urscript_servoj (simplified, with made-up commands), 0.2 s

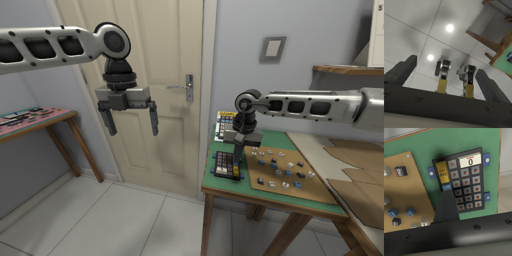R joints 107 35 -107 91 -76 83 -113, 482 -161 37, 0 0 -100, 24 97 0, 0. L joints 122 37 -101 92 115 -97 54, 447 164 172, 0 0 -100, 0 -100 0, 110. Torso joints 260. Base. Camera 131 0 354, 88 0 -48, 0 -100 0
right: servoj([1.8694, 0.6143, -1.8700, 1.5919, -1.3282, 1.4487, -1.9765])
right: rq_move(255)
left: servoj([2.1208, 0.6384, -1.7685, 1.5971, 2.0127, -1.6975, 0.9435])
left: rq_move(0)
set_torso([0.260])
set_base([0.000, 0.000, 0.0000])

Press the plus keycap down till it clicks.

right: servoj([1.8649, 0.6144, -1.8717, 1.5928, -1.3318, 1.4441, -1.9757])
right: rq_move(254)
set_base([0.000, 0.000, 0.0003])
